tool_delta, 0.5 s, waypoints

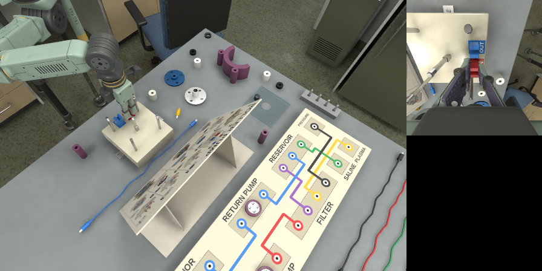R -227 696 465, 0 100 1, -76 -1 65, 15. Base. Camera 783, 2 88 47, 100 -3 0

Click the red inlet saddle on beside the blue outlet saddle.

R500500516500500500485
